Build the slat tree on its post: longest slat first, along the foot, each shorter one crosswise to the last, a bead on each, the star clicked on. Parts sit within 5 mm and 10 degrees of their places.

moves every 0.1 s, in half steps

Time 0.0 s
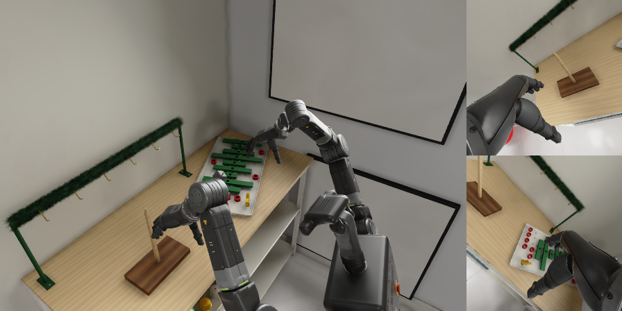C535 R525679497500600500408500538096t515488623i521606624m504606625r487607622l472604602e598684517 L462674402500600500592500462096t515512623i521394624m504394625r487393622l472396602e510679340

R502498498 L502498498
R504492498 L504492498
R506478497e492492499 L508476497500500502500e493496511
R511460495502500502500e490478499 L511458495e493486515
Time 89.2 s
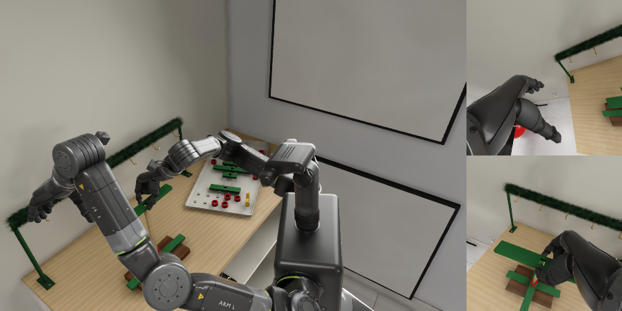C535 R428679438477591465418501557014t515527624i515566625m507545563r490543556l478542551e491670504 L401638386500600500598500479096t515512623i521394624m504394625r487393622l472396602e464649350

R502498500
hold
Rt503521493i503480493
hold
R504500502
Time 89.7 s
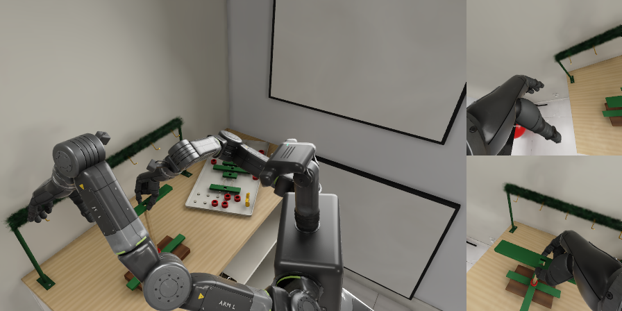C535 R428679438477591465418501557013t516527624i515566625m507545563r490543556l478542551e491670504 L401638386500600500598500479096t515512623i521394624m504394625r487393622l472396602e464649350

hold
hold
hold
hold
R502500502502498502500
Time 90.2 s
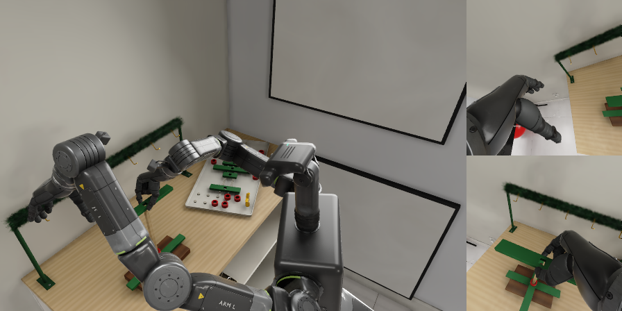C535 R428679438477591465418501557013t517527624i515566625m507545563r490543556l478542551e492670505 L401638386500600500598500479096t515512623i521394624m504394625r487393622l472396602e464649350

R502504502
R502508502502498502500
R502510500
R502510500
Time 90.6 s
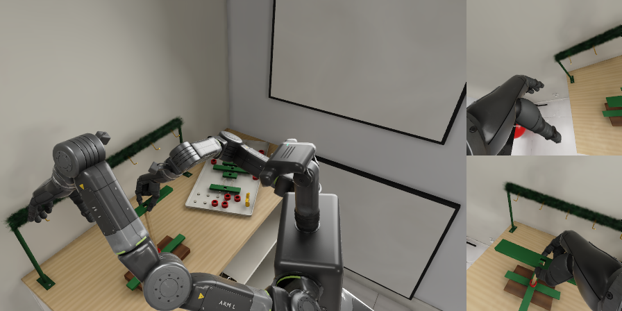C535 R428681438476591466417499556013t517527624i515566625m507545563r490543556l478542551e492671505 L401638386500600500598500479096t515512623i521394624m504394625r487393622l472396602e464649350

R502510500
R504510500
R504510500
R502510500t501521494i504479493
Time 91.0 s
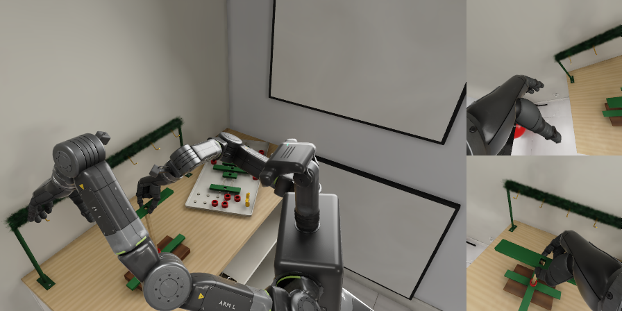C535 R428684439476591466417499556013t517527624i515566625m507545563r490543556l478542551e492673506 L401638386500600500598500479096t515512623i521394624m504394625r487393622l472396602e464649350

R502510500
R502510500
R502510500
R502508500
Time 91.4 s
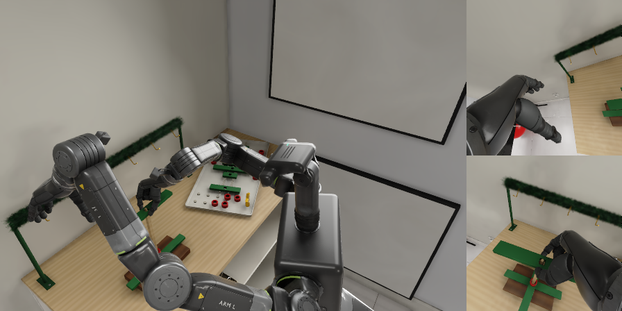C535 R428686439476591466417499556014t516527624i516566625m507545563r490543556l478542551e492674506 L401638386500600500598500479096t515512623i521394624m504394625r487393622l472396602e464649350

hold
hold
hold
R502524498
R502552498
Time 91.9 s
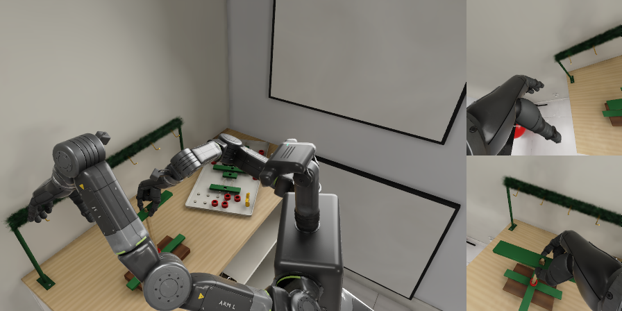C535 R428688438476591466417499556014t516527624i516566625m507545563r490543556l478542551e492675507 L401637386500600500598500479096t515512623i521394624m504394625r487393622l472396602e464649350

R502584500e504546518
R502594500e506550519
R504602500e506554517
R504604500e507558515
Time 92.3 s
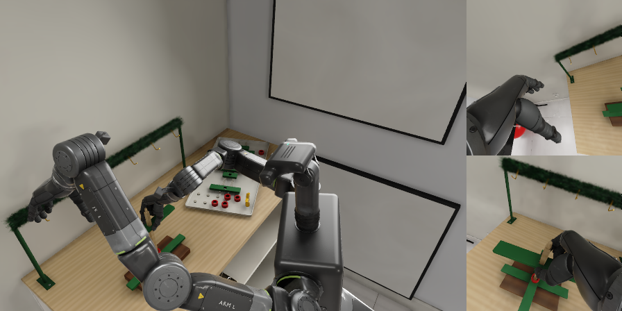C535 R428706438476591466417499556013t516527624i516566625m507545563r490543556l478542551e492684510 L401637386500600500598500479096t515512623i521394624m504394625r487393622l472396602e464648349

R502604500e507558513
R502602500e507556509
R502590500
R502576500
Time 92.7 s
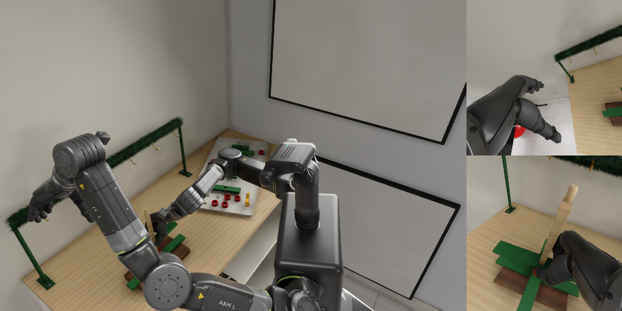C535 R428726439476591466417499556013t516527624i516566625m507545563r490543556l478542551e494695512 L401637386500600500598500479096t515512623i521394624m504394625r487393622l472396602e464649350

R502554500
R502536500t502516495i501484495
R502514500t500505499i500495499
Rt500499500i500501500
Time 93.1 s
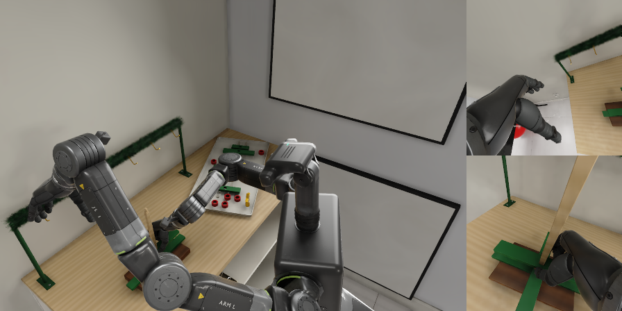C535 R428734439476591466417499556014t516526624i515566625m507545563r490543556l478542551e495700512 L401638386500600500598500479096t515512623i521394624m504394625r487393622l472396602e464649350

R502498500t500499500i501501500
Rt500498500i501501500
Rt500498500i501502500
Rt500496500i501504500
Ri500503500
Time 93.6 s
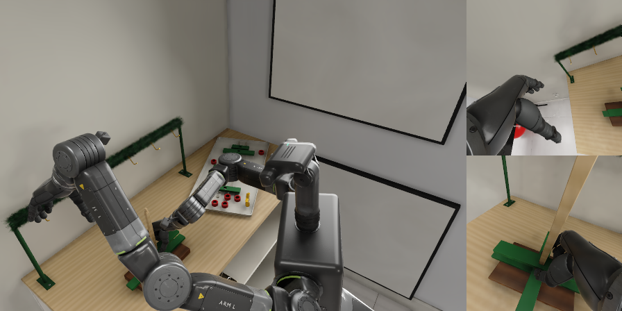C535 R428734439476591466417499556019t516523624i517570626m507545563r490543556l478542551e495700512 L401638386500600500598500479096t515512623i521394624m504394625r487393622l472396602e464649350

Ri499502500m500499505r500499502l500500502
Rm500498507r500498506l501498505
Ri499501500m499499508r500498504l500499503
Rt499500500m499500506r500497504l501498505
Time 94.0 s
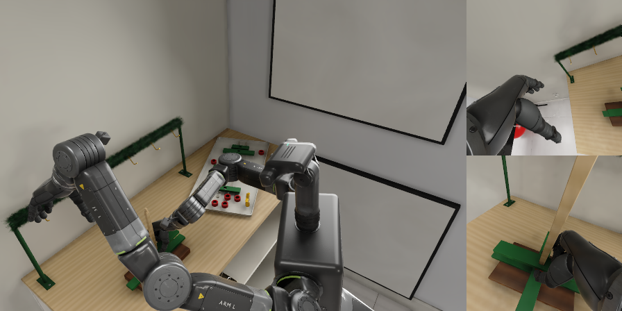C535 R428734439476591466417499556022t516521624i516572626m507543569r490541560l478540555e495700512 L401638386500600500598500479096t515512623i521394624m504394625r487393622l472396602e464649350

Rm500500504r500498504l500499504
Rm500500502
Rm500500502
Rr500501502l501500501
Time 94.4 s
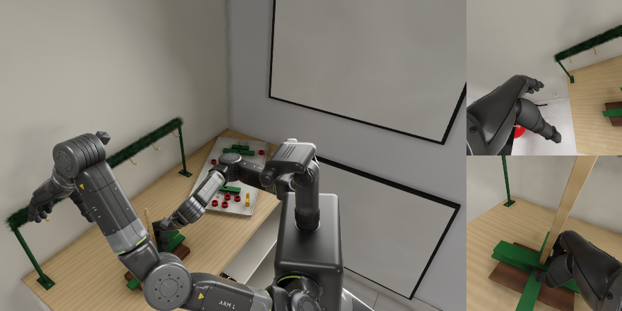C535 R428734439476591466417499556022t515521624i516573626m506543574r490539564l478539559e495700512 L401638386500600500598500479096t515512623i521394624m504394625r487393622l472396602e464649350

R506490505
R513478515
R525464534500496500500
R537456554500492500500e547474555
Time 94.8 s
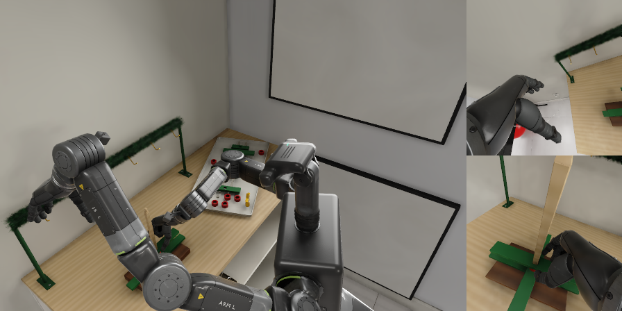C535 R430730443477591466416499554022t515521624i516573626m506543574r490540566l479539559e497699515 L401638386500600500598500479096t515512623i521394624m504394625r487393622l472396602e464649350

R549458575500484500500e575476577
R560468590500472500500e606482592
R567486603500464500500e632494595
R567498605498460500500e649496586
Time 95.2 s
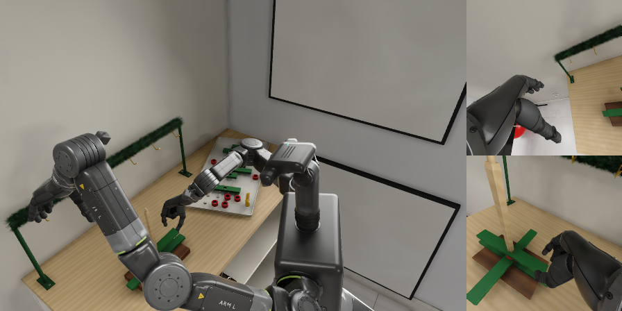C535 R442725460483591462407499538022t515521624i516573626m506543574r490540566l479539559e515695531 L401638386500600500598500479096t515512623i521394624m504394625r487393622l472396602e464649350

R564508606498458500500
R563512604500456500500
R561516602500456498500
R561518602500456498500
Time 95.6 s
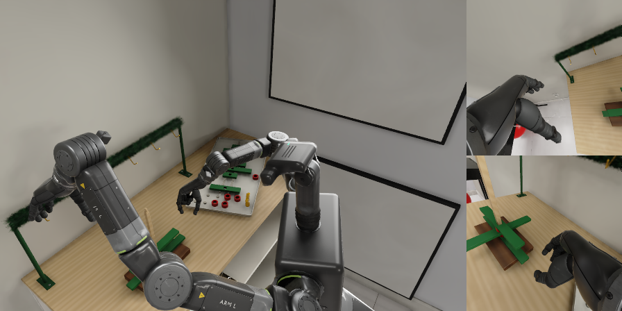C535 R454728480496591458401500510022t515521624i516573626m506543574r490540566l479539559e543694541 L401637387500600500598500479096t515512623i521394624m504394625r487393622l472396602e464649350

R559520602500456500500
R561520602500456502500
R559522598500456500500
R561526598500456500500
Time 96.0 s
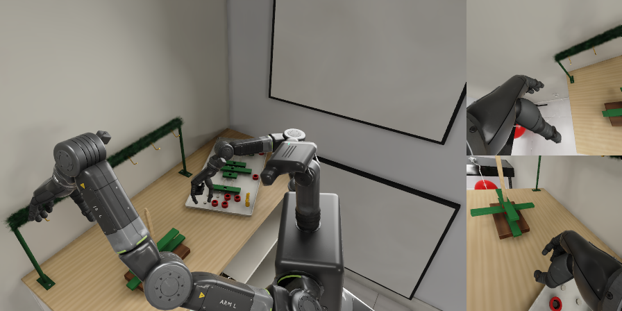C535 R466733500507591459402500482022t515521624i516573626m506543574r490540566l479539559e561692543 L401637387500600500598500479096t515512623i521394624m504394625r487393622l472396602e464649350

R557532594500458500500
R552540583500462500500
R540542564500468500500
R528540545500478500500
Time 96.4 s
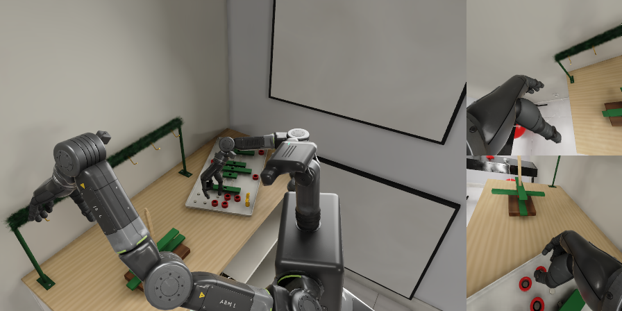C535 R475740515516590460408499462022t515521624i516573626m506543574r490540566l479539559e566692543 L401637387500600500598500479096t515512623i521394624m504394625r487393622l472396602e464649350

R518528526502486500500
hold
hold
hold
hold
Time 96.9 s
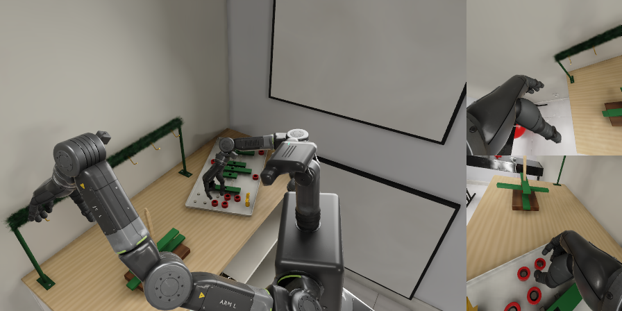C535 R477743518518591462410499456022t515521624i516573626m506543574r490540566l479539559e565693543 L401637386500600500598500479096t515512623i521394624m504394625r487393622l472396602e464649349

hold
hold
hold
R500496496
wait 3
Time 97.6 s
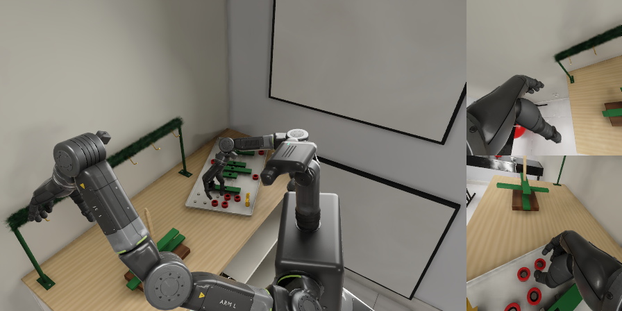C535 R477743518518591462410499456022t515521624i516573626m506543574r490540566l479539559e565693543 L401637386500600500598500479096t515512623i521394624m504394625r487393622l472396602e464649349

R493508491
R487520487500500498500
R489532489
R497536494
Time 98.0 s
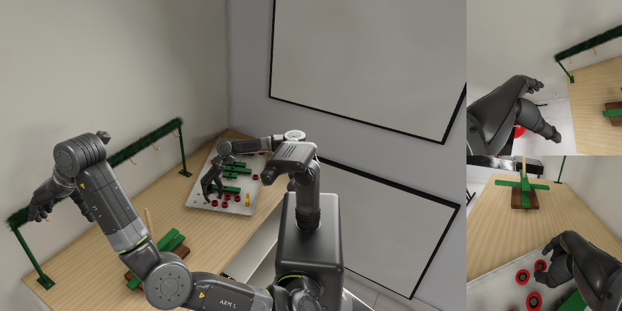C535 R475748516519591462410500456022t515521624i516573626m506543574r490540566l479539559e563694543 L401638386500600500598500479096t515512623i521394624m504394625r487393622l472396602e464649349

R500530498
R502522498
R502510498
hold
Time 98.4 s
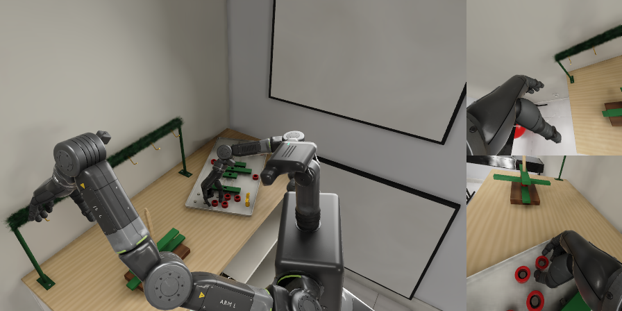C535 R475752516519591462410500456022t515521624i516573626m506543574r490540566l479539559e562695543 L401637387500600500598500479096t515512623i521394624m504394625r487393622l472396602e464649349

hold
Rt500503500i499497500
Rt500505500i499495500
Ri500494500
Rt500504500i500494500
Rt500504500i500494500
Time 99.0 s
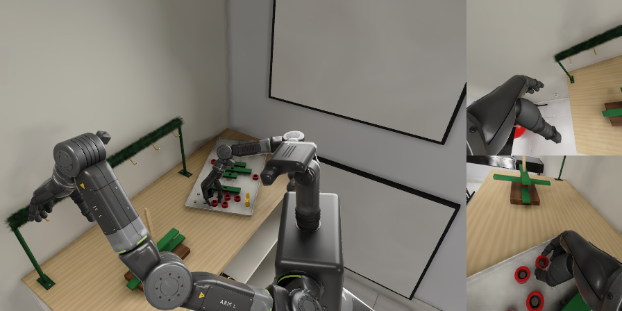C535 R475752516519591462410500456015t515525624i515568626m506543574r490540566l479539559e562695543 L401637387500600500598500479096t515512623i521394624m504394625r487393622l472396602e464649349

Rt500501500i500497499
Rt501505499i501494498m500500499r500500499l500500499
Rt501510498i502490497m500500497r500500497l500500497
Rt501512497i502489497
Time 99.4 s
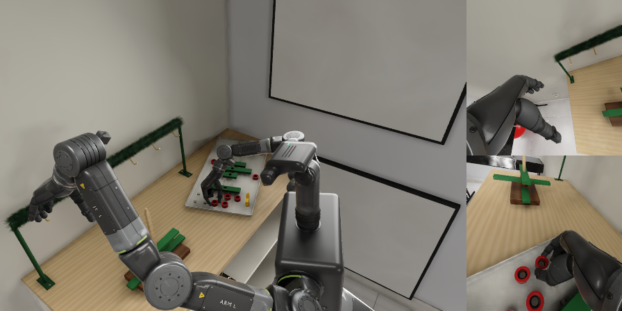C535 R475752516519591462410500456014t515526624i515566625m506543573r490540564l479539558e562695543 L401637386500600500598500479096t515512623i521394624m504394625r487393622l472396602e464649349

Rt500513497i501489497m500500497r500500497
Rm500500497r500500497l501501498
Ri501488497m500500497l501501498
Rt501512497m500500497r500500497l500501498
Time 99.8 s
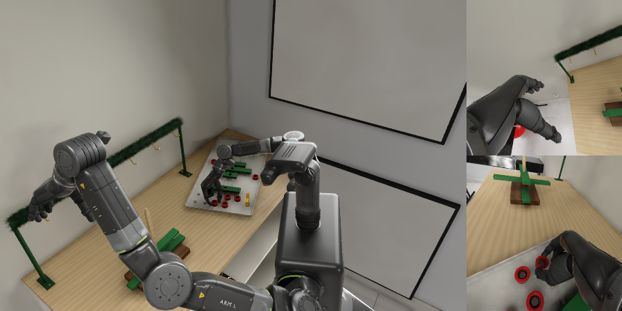C535 R475752516519591462410500456013t515526624i515565625m506543569r490540561l479540555e562695543 L401637387500600500598500479096t515512623i521394624m504394625r487393622l472396602e464649349

hold
R500488498m500500497r500501497l500500498
R500470498
R497446492500502502500m500500497l500501498
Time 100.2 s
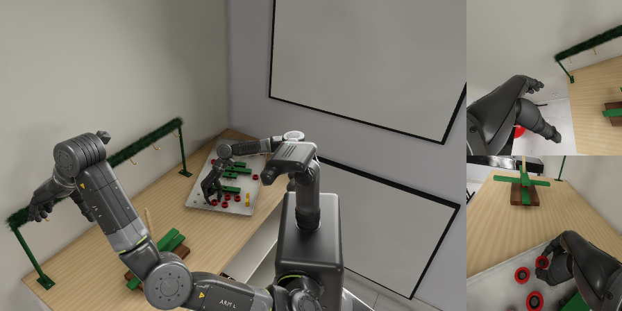C535 R475750516519591462410500456013t515527624i515566625m506544566r490541558l479540553e562695543 L401638387500600500598500479096t515512623i521394624m504394625r487393622l472396602e464649349

R492426481500506500500
R481414464500510500500m500501498r499501499l500501498
R469406447500514500500
R458406432500516500500e472488503
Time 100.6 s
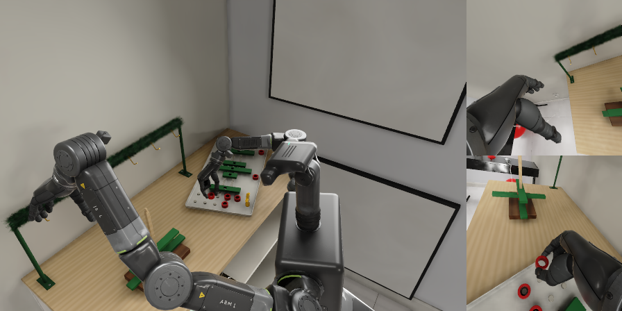C535 R471735511516591461408500462013t515527624i515566625m507544563r490542557l478542551e562693543 L401637387500600500598500479096t515512623i521394624m504394625r487393622l472396602e464649349

R455410425500518500500m500501499r500502499e460492500
R453414421500520500500e450494499
R453418419498522500500e442492497
R452418417498522500500
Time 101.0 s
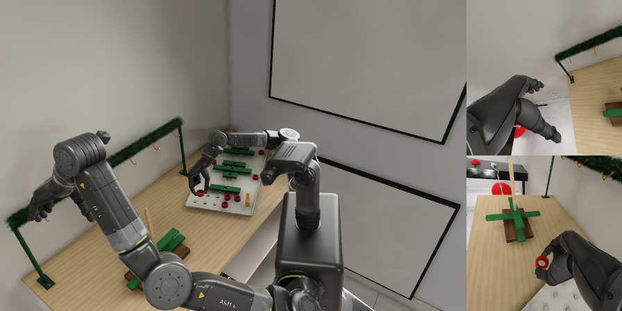C535 R463721498512591460404500472014t515527624i515566625m507545563r490543556l478542551e553691543 L401637386500600500598500479096t515512623i521394624m504394625r487393622l472396602e464649349

R452418417500522500500
R452422417500522500500
R450420417500524500500
R450420415500524500500e408464473
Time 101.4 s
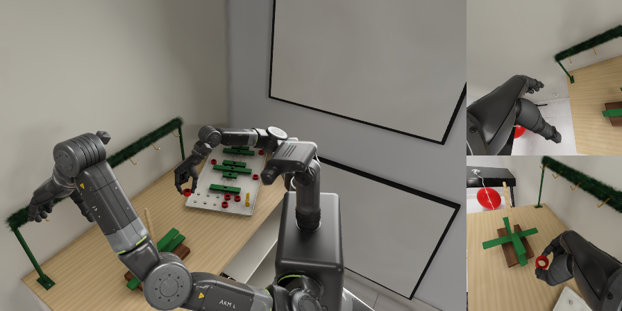C535 R453706483506590458401500486014t515527624i515566625m507545563r490543556l478542551e538688540 L401638386500600500598500479096t515512623i521394624m504394625r487393622l472396602e463649349

R450422415500524500500e411454468
R452424415500522502500
R452426413500522502500
R450430411500522500500
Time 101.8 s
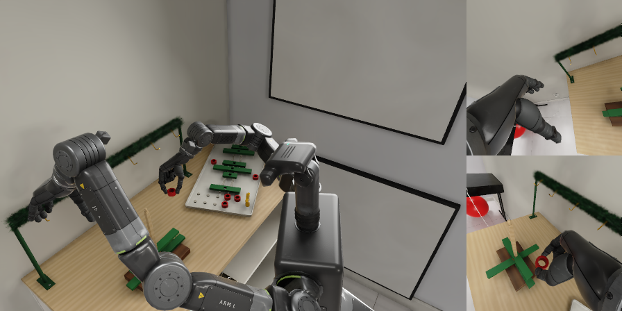C535 R441689465499590457400500503014t515527624i515566625m507545563r490543556l478542551e520679533 L401637386500600500598500479096t515512623i521394624m504394625r487393622l472396602e464649350

R448436407500524500500
R451446405500522500500e422442430
R456462408500520502500
R465478420500518502500
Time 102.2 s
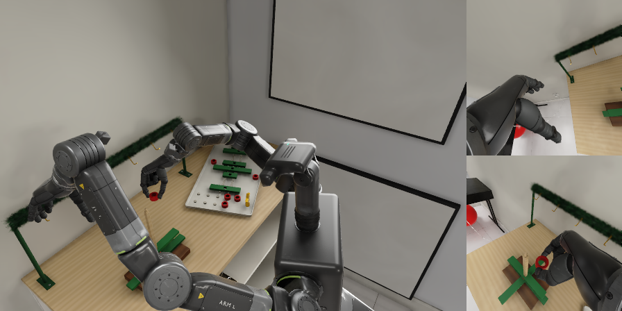C535 R431679447493590458402501518014t515527624i515566625m507545563r490543556l478542551e505668519 L401638386500600500598500479096t515512623i521394624m504394625r487393622l472396602e464649350

R476492437500514502500
R486498458500508500500
hold
R500498496
